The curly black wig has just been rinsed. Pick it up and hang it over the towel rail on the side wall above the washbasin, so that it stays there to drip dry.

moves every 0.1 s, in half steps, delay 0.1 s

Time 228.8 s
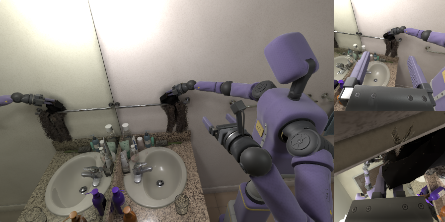C535 R495655520419548533541588474010e582626476 L535588362475507597597507524068e579624291

hold
hold
hold
hold
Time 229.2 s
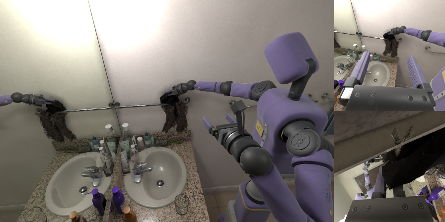C535 R495655520419548533541588474010e582626476 L535588362475507597597507524068e579624291

hold
hold
hold
hold
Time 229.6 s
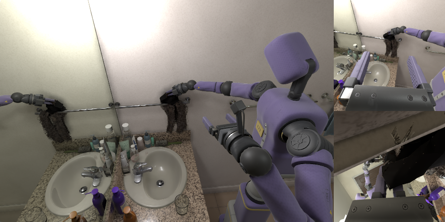C535 R495655520419548533541587474010e582626476 L535588362475507597597507524068e579624291

hold
hold
hold
hold
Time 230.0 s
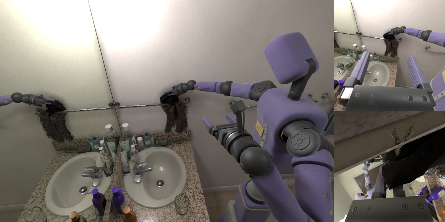C535 R495655520419548533541587474010e582626476 L535588362475507597597507524068e579624291

hold
hold
hold
hold
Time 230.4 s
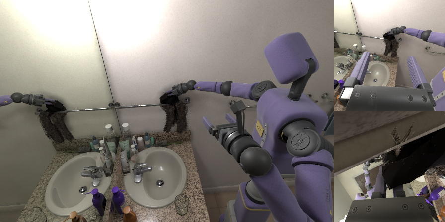C535 R495655520419548533541588474010e582626476 L535588362475507597597507524068e579624291

hold
hold
hold
hold
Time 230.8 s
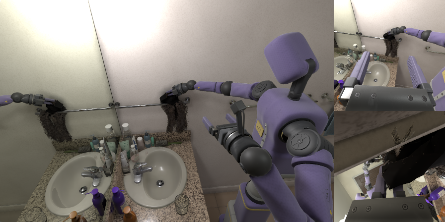C535 R495655520419548533541587474010e582626476 L535588362475507597597507524068e579624291

hold
hold
hold
hold
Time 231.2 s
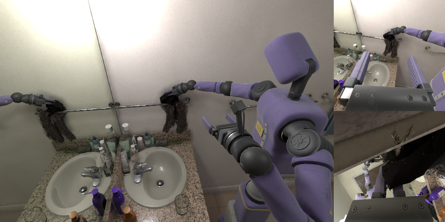C535 R495655520419548533541588474010e582626476 L535588362475507597597507524068e579624291

hold
hold
hold
hold
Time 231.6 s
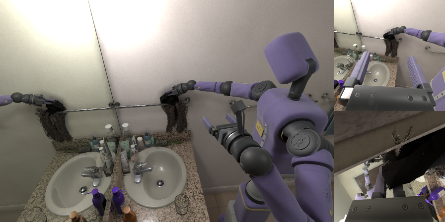C535 R495655520419548533541587474010e582626476 L535588362475507597597507524068e579624291

hold
hold
hold
hold
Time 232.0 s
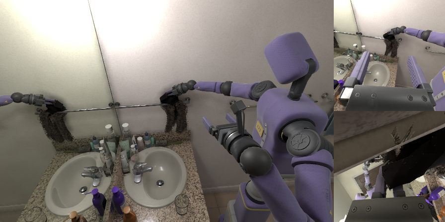C535 R495655520419548533541587474010e582626476 L535588362475507597597507524068e579624291

hold
hold
hold
R506502494494504498500
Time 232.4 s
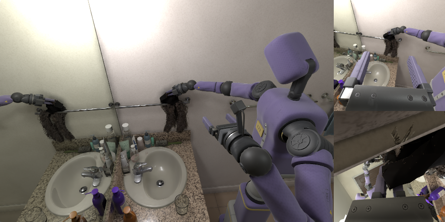C535 R495655520419548533541588474010e582626476 L535588362475507597597507524068e579624291

R506510492486508499500
R506518490480512501500
R505522488476516503500
R505524486472518501500
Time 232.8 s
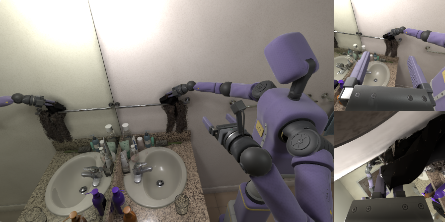C535 R495659519421552533538584461010e581626475 L535588362475507597597507524068e579624291

R505524486472518501500
R505518488478514501500
R506512490486510501500
R506506492492506500500
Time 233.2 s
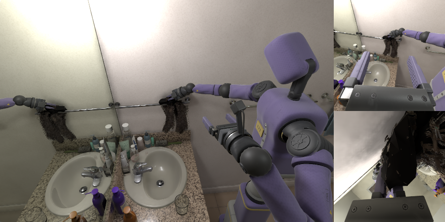C535 R495664517424557533532575442010e580628474 L535588362475507597597507524068e579624291

hold
hold
hold
hold
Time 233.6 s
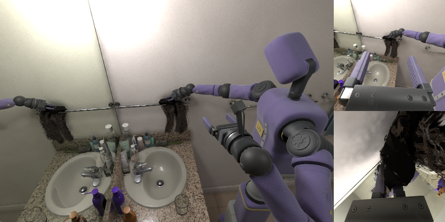C535 R495665517425557533531574440010e579628473 L535588362475507597597507524068e579624291

hold
hold
hold
hold
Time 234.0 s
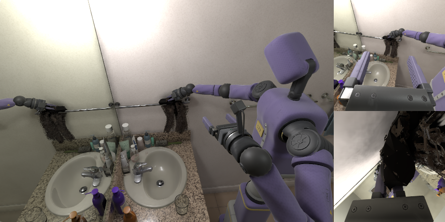C535 R495665517425557533531574440010e579628473 L535588362475507597597507524068e579624291

hold
hold
hold
hold
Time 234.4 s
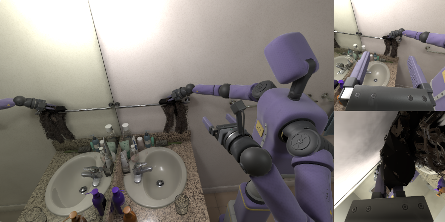C535 R495665517425557533531574440010e579628473 L535588362475507597597507524068e579624291

hold
hold
hold
hold
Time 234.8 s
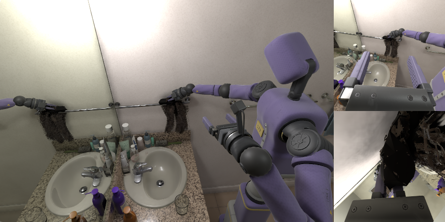C535 R495665517425557533531574440010e579628473 L535588362475507597597507524068e579624291

hold
hold
hold
hold
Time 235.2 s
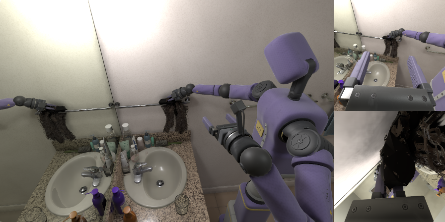C535 R495665517425557533531574440010e579628473 L535588362475507597597507524068e579624291

hold
hold
hold
hold
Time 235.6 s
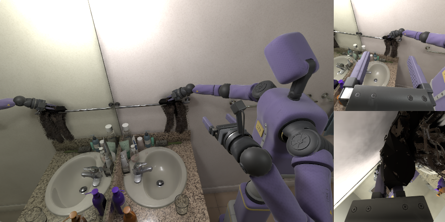C535 R495665517425557533531574440010e579628473 L535588362475507597597507524068e579624291

hold
hold
hold
hold
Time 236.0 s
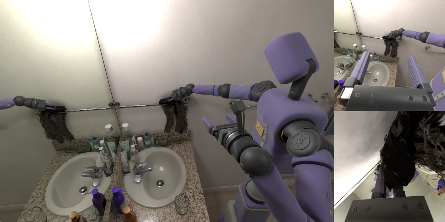C535 R495665517425557533531574440010e579628473 L535588362475507597597507524068e579624291

hold
hold
hold
hold
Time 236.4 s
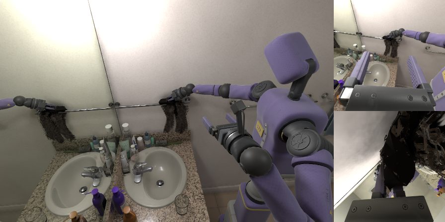C535 R495665517425557533531574440010e579628473 L535588362475507597597507524068e579624291

hold
hold
hold
hold
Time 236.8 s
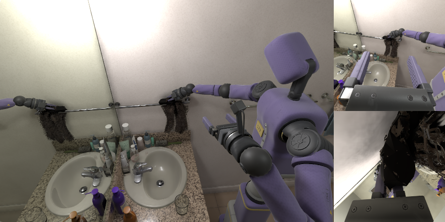C535 R495665517425557533531574440010e579628473 L535588362475507597597507524068e579624291

hold
hold
hold
hold
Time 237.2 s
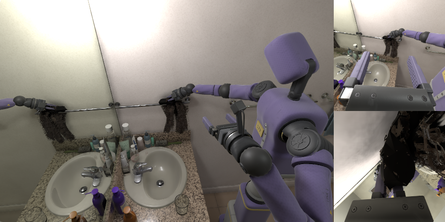C535 R495665517425557533531574440010e579628473 L535588362475507597597507524068e579624291

hold
hold
hold
hold
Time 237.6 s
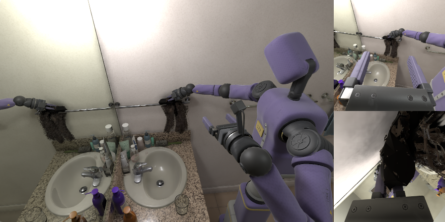C535 R495665517425557533531574440010e579628473 L535588362475507597597507524068e579624291

hold
hold
hold
hold
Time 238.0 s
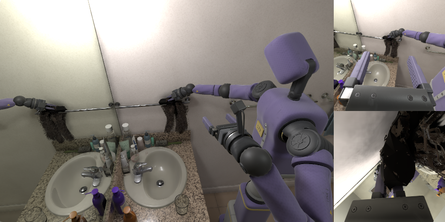C535 R495665517425557533531574440010e579628473 L535588362475507597597507524068e579624291

hold
hold
hold
hold
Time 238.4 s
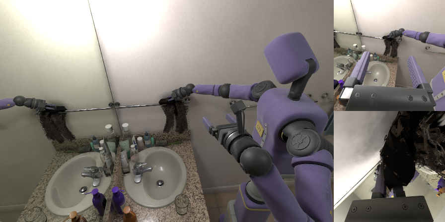C535 R495665517425557533531574440010e579628473 L535588362475507597597507524068e579624291

hold
hold
hold
hold
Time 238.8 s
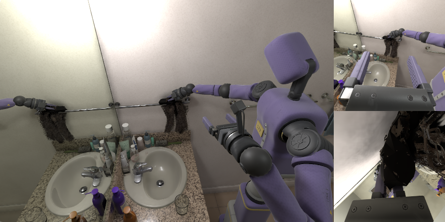C535 R495665517425557533531574440010e579628473 L535588362475507597597507524068e579624291

hold
hold
hold
hold
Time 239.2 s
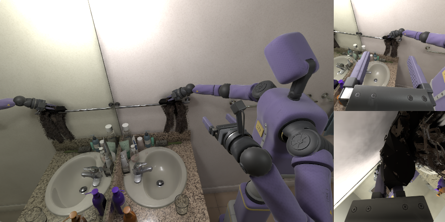C535 R495665517425557533531574440010e579628473 L535588362475507597597507524068e579624291

hold
hold
hold
hold
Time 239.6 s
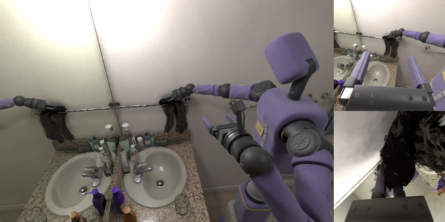C535 R495665517425557533531574440010e579628473 L535588362475507597597507524068e579624291

hold
hold
hold
hold
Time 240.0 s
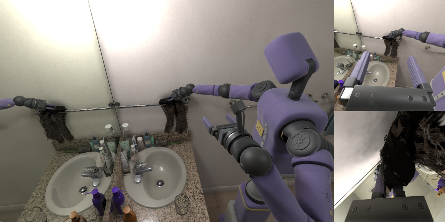C535 R495665517425557533531574440010e579628473 L535588362475507597597507524068e579624291

hold
hold
hold
hold
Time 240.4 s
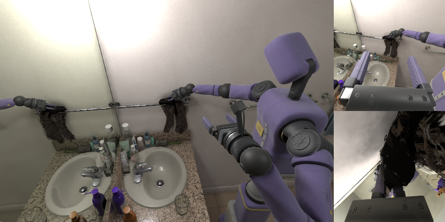C535 R495665517425557533531574440010e579628473 L535588362475507597597507524068e579624291

hold
hold
hold
hold
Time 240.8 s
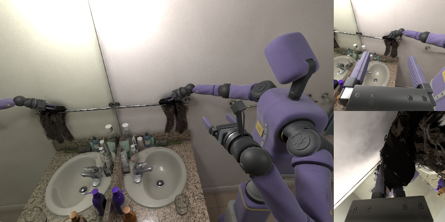C535 R495665517425557533531574440010e579628473 L535588362475507597597507524068e579624291

hold
hold
hold
hold
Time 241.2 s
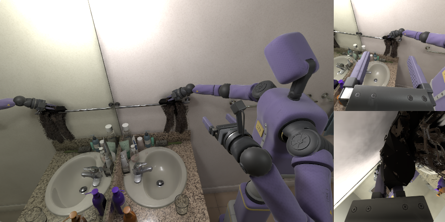C535 R495665517425557533531574440010e579628473 L535588362475507597597507524068e579624291

hold
hold
R504498492506498502500
R505500486514496503500
